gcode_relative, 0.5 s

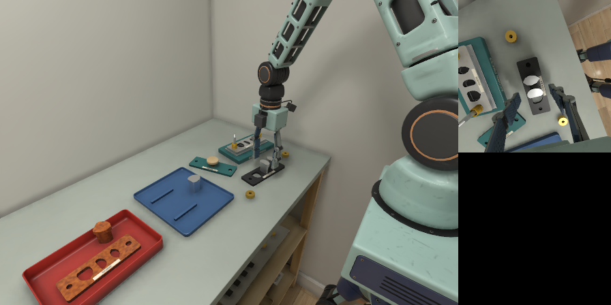R 429 -175 63, -1 0 -100, -98 20 1, 72. Base. Camera 98 471 514, 51 -68 -52, -80 -61 1

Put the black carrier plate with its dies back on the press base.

G91 G1 X0.5 Y-0.7 Z-35.8
